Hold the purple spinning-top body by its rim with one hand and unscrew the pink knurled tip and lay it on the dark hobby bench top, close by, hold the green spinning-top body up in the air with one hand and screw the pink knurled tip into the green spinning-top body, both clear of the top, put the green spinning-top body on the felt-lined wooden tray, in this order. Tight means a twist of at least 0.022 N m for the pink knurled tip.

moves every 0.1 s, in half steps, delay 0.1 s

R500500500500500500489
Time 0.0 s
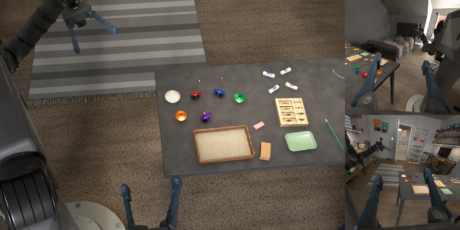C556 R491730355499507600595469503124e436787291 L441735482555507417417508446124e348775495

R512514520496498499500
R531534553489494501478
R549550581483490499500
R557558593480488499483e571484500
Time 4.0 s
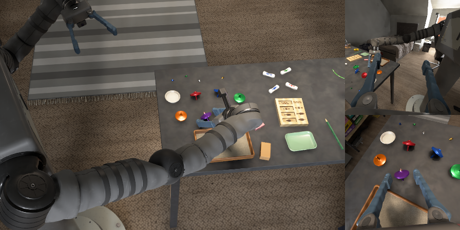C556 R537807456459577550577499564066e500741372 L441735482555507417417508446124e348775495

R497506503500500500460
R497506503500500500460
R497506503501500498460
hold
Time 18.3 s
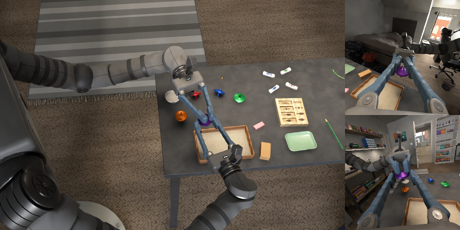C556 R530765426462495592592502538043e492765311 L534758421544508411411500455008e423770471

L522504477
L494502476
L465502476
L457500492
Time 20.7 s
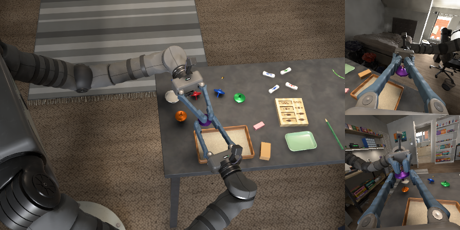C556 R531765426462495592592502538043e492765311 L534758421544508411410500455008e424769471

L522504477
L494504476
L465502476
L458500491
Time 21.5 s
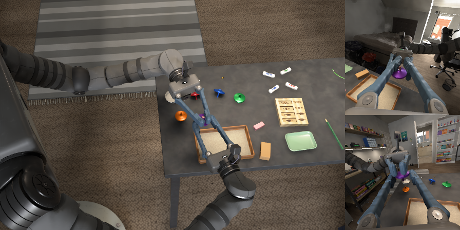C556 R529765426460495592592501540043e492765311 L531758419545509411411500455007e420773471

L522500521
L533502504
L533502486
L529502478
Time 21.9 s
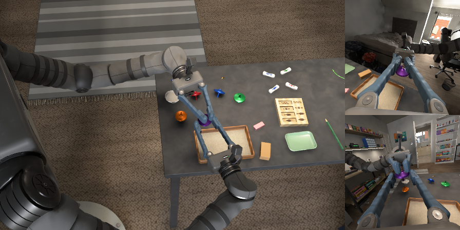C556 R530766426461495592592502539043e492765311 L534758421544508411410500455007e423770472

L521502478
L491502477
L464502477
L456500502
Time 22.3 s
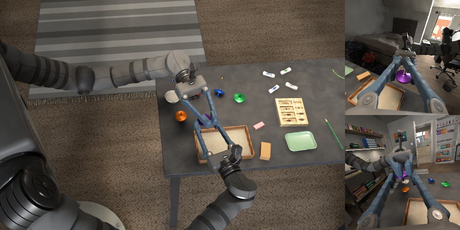C556 R530766426461495592592502539043e492765311 L535758417545509411411500455006e425769469

L470496529
L495496537
L509496523
L512498510
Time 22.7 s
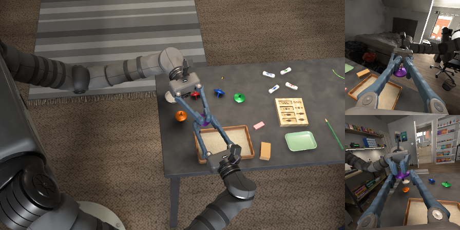C556 R529765426461495592592502539043e492765311 L531758421545509411411500455006e420772472

hold
hold
hold
R495504506491498489500 L492504509516502500509e498494514
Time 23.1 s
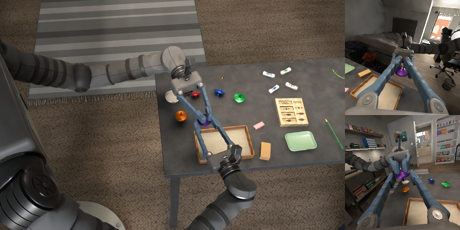C556 R530765426461495592592502539043e492765311 L532758422545509411411500455006e422771472

R490506512483494480500 L482508519531504500500
R487506515475492474500 L475508526543504499500
R486508517474492472500 L474508528545506499500
R484508515474492472500 L474508528545506499500
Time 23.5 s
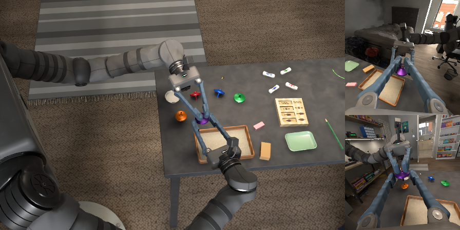C556 R528767428458512590590495543043e496760311 L529759425543527414410510458015e421767480

R486508514474492472500 L473506529545506499500
R486506514475492471500 L472506526547506498500
R487506515475492474500 L474504525544506498500
R491504511483494480500 L481502516530504499500
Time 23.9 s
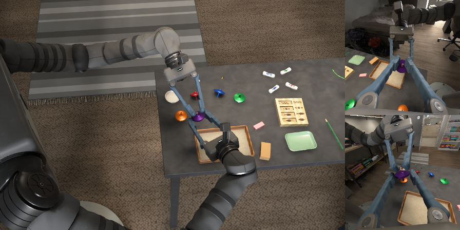C556 R525768431457530585587487548043e500755310 L524760429541547422409521464015e420761487

hold
hold
L500500500
hold
L500502500
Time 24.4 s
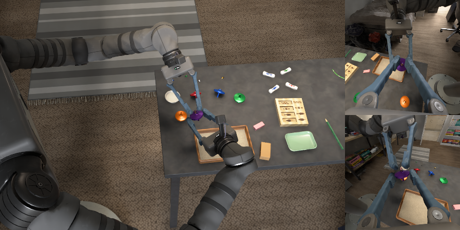C556 R525768432458538582585485550043e502751311 L523760431540554426409524467015e420757492

L503506497
L504512495500500500485
L504510495
hold
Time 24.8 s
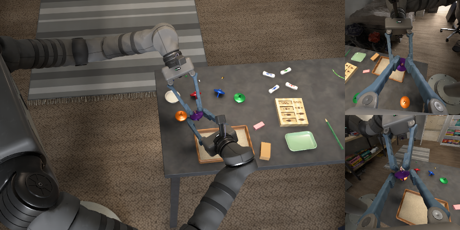C556 R525768432458538583585485550043e502751311 L523762430540554426409524468015e421758491

hold
L500502500
hold
hold
L500500500
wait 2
R500500500501506498500 L500498500496486505500e489518491
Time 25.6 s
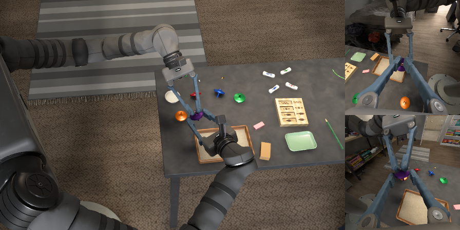C556 R525768432458538583585485550043e502751311 L523762430540554426409524468006e420758491

R500500500505514497500 L502498501491472508500
R500500500507520495500 L502498501487462510500
R500500500508522494500 L503496503485458511500
R502500501508520494500 L503496503484458513500
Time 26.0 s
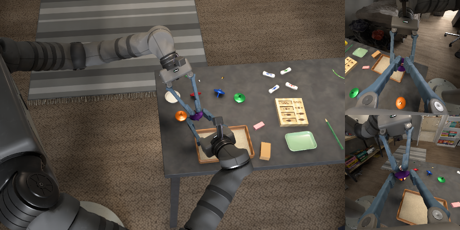C556 R524768432464537586588482544043e500753308 L524762431548553430413519455006e418762489

R501498498508520494500 L503494503484458513500
R500498500508520494500 L503496503484458510500
R500500500508522494500 L502496504484458510500e479538469
R500500500508522494500 L502496504484456513500e482536466
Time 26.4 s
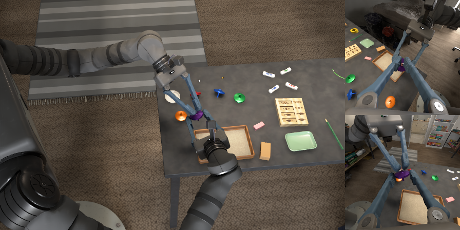C556 R525768432476534591592477532043e496756302 L524761431561551439426507433006e413768486

R500500500508520496500 L502496504485458511500
R501498498505514497500 L503496503491470508500
hold
L502500501499496502500
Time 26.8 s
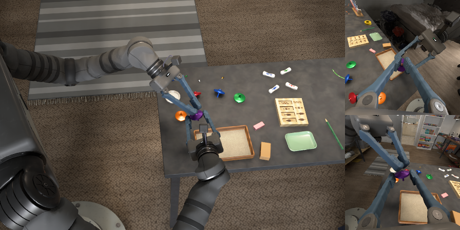C556 R525768432489530595594473520043e492759298 L524760432571550451445497417006e410774481

hold
hold
R516524472497496500500 L488476514500500503500
R534546442492494501500 L480460530503496505500
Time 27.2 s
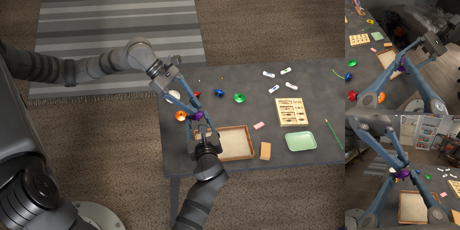C556 R525768431489530595594473519043e491759297 L524760432572550451446496416006e410774481

R548548415485488503500 L486488551507492511500e498460558
R551534412476484503500 L498538564510486519500e490462558
R553524438469480503500 L509580576512482523500e488462558
R548522475465478501500 L512596578515480526500e489460553
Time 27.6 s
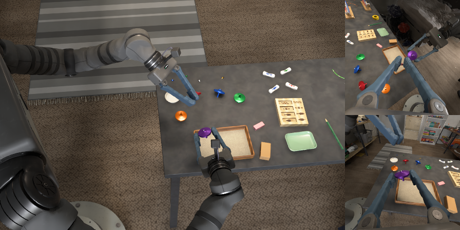C556 R533776418482539590593476528043e492755293 L523761441570558458452495413006e410769489

R541526529463478503500 L512602581515480526500e494458547
R536530572462476502500 L512604581516480527500e500458540
R532534601462476502500 L514606580515478529500e508458533
R533534609462478502500 L513602577515480526500e515456529
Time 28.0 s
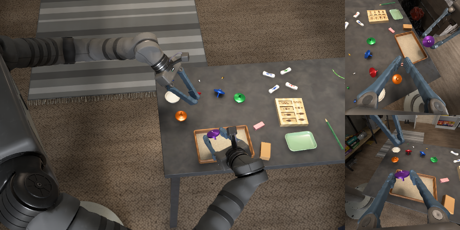C556 R541782426467558574587488548043e506745315 L525781456563573474465497406006e409760498

R528530600466480500500 L512588563512484520500e514470517
R526526587469484500500 L510574547508488515500e512486502
R522524573473486498500 L511566530507490511500e511494496
R515516550481490497500 L511568518e511498493
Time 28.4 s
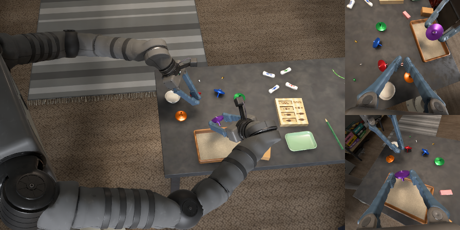C556 R545786440459569559581498558043e511737340 L527794465557580483472499404006e411756500

L512572508e508508488
L510560501
R502500501 L507544498500500500510
L503524500500500500509
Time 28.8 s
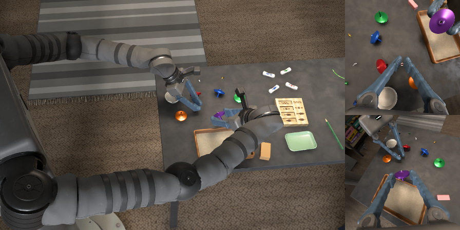C556 R546788445458573553579501561043e510730356 L529806467555582485474499403006e413757498

hold
hold
hold
hold
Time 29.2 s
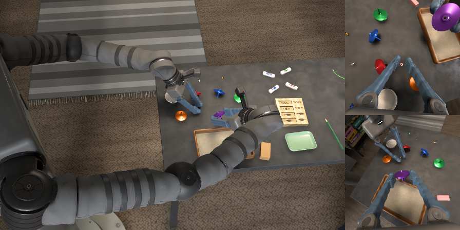C556 R546787445458573554579501561043e510730356 L529807467555582485474500403015e413758498

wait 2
R486524517 L500488500
R472548536 L496474502
R460566550 L482458506
R459568552500502500500 L463454510
R465564544 L443452515
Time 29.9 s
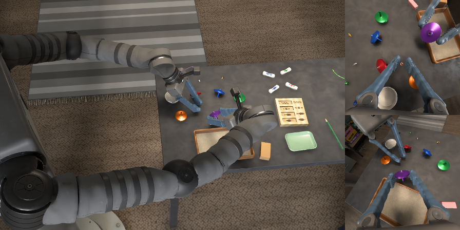C556 R542794450458573554579501561043e508734360 L529804467555582485474500403015e412757499

R473556535 L433454517
R483544523 L447468513500500500500
R491532511500500500519
R499518504 L492496501
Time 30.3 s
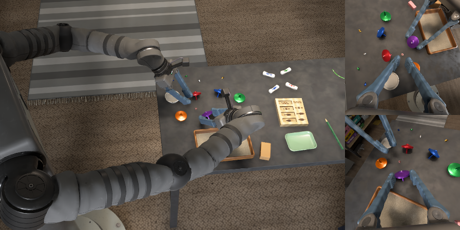C556 R537805457458573554580501560043e503738368 L518796470556582485475500403015e403754507

hold
R500502500 L500498500
hold
hold
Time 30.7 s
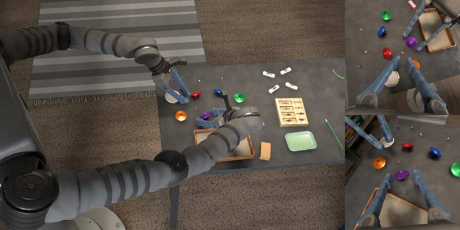C556 R537806457458573554580501560063e503738369 L517795470556582485475500403015e403754507

hold
hold
R512466489500502500500
R522432480500504500500
R532418480503510500500 L500500500
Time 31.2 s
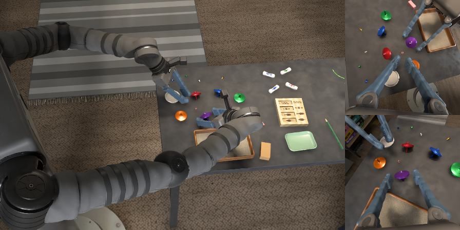C556 R538804456458573554580501560063e505737365 L517795470556582485475500403015e403754507

R532434493504518501500
R533462510507528501500
R536482523509536502500
R539494531509540502500
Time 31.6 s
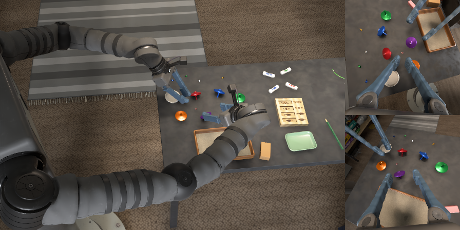C556 R543793455464572559585500552063e508736358 L517795470556582485475500403015e403754507

R541498535510542501500
R541500535510544501500
R542498533510544501503
R541498535512544502500
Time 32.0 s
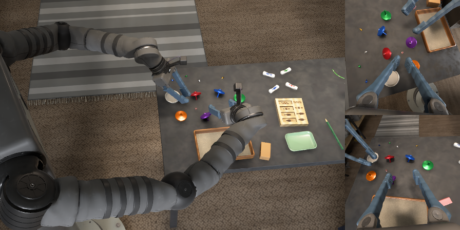C556 R550793461480569570596498529063e508741353 L517795470556582485475500403015e403754507

R541498535511544499500
R541500532511544499500
R541500532511542499500e485530503
R541500532510542501500e484528510
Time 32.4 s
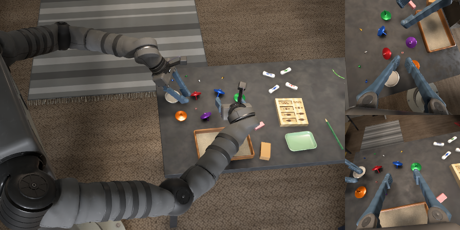C556 R557793467499564577600498503066e506745352 L517795470556582485475500403015e403754507

R541500532510544501500
R541500532508544499500
R539498531508542499500
R526498522506528500500
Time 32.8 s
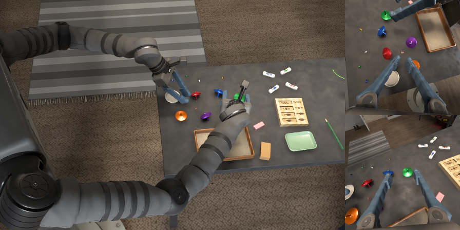C556 R565793472519560578597499477066e503749354 L517795470556582485475500403015e403754507

hold
R505500504503506500500
hold
R499502502
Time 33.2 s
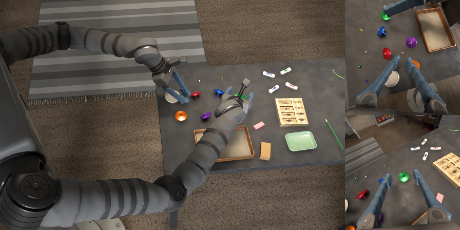C556 R568792475528558577594500465066e502750356 L517795470556582485475500403015e403754507

hold
hold
hold
R507526516498502499500
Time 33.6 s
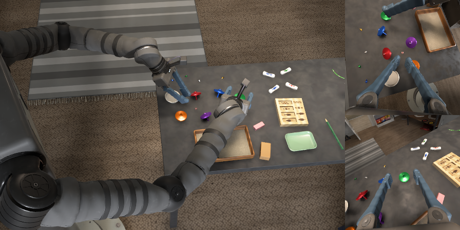C556 R568793475529557577594500465066e502751356 L517795470556582485475500403015e403754507

R513550532498504499500
R514562539500506500500
R513556532
R509546521
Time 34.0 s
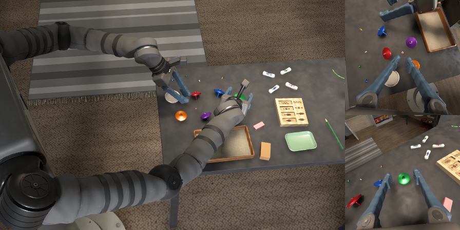C556 R570800480530557576593500463066e499750364 L517795470556582485475500403015e403754507

R507536514
R504522508
hold
R502502501
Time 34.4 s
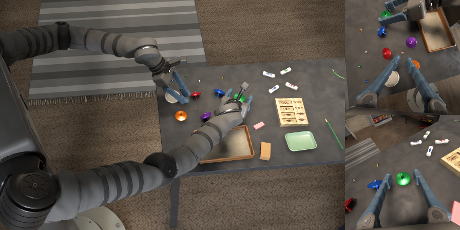C556 R571806482531557576593500462066e495749373 L517795470556582485475500403015e403754507

R500502500500500500460
R500502500500500500460
R500502500500500500460
R500502500500500500460
